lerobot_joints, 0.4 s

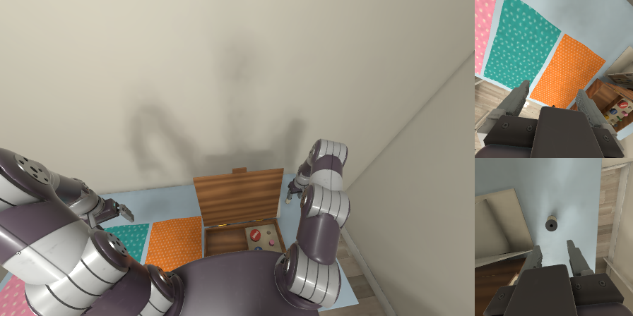R joints 29 60 8 90 0 23 -29, 438 -396 121, -1 0 -100, 0 -100 0, 51. L joints 42 18 5 122 0 35 -22, 307 406 333, 1 0 -100, 34 -94 0, 94. Torso joints 852. Base. Camera 22 -11 929, 68 -9 -72, -14 -99 0
{"right_j1.pos": 28.7, "right_j2.pos": 59.9, "right_j3.pos": 8.0, "right_j4.pos": 89.8, "right_j5.pos": -0.3, "right_j6.pos": 23.0, "right_j7.pos": -28.6, "right_grip.pos": 55, "left_j1.pos": 41.5, "left_j2.pos": 17.8, "left_j3.pos": 5.2, "left_j4.pos": 122.0, "left_j5.pos": 0.2, "left_j6.pos": 34.6, "left_j7.pos": -21.9, "left_grip.pos": 100, "t1.pos": 852.2, "forward.pos": 0.0, "left.pos": 0.0, "turn_left.pos": 0.0}

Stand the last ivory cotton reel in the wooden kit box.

{"right_j1.pos": 27.5, "right_j2.pos": 63.6, "right_j3.pos": 6.8, "right_j4.pos": 84.6, "right_j5.pos": 0.4, "right_j6.pos": 25.3, "right_j7.pos": -28.1, "right_grip.pos": 55, "left_j1.pos": 41.6, "left_j2.pos": 17.7, "left_j3.pos": 5.2, "left_j4.pos": 122.1, "left_j5.pos": 0.2, "left_j6.pos": 34.5, "left_j7.pos": -22.0, "left_grip.pos": 100, "t1.pos": 852.2, "forward.pos": -0.1, "left.pos": -0.1, "turn_left.pos": 0.0}
